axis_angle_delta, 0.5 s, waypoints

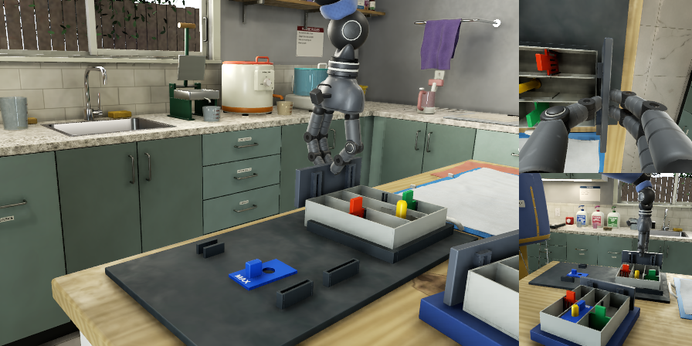R 886 112 127, -3 8 -100, -33 94 8, 6, tips 0 -15 176, 15 13 178, -15 14 178. Camera 415 -683 333, 35 90 -25, 93 -36 2

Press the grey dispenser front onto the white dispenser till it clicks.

position: 0.0 0.0 -1.2; gripper: 0.0; thumb: 0.0 1.9 -0.9; index: 0.0 -1.7 -0.7; middle: 0.0 -1.3 -0.6
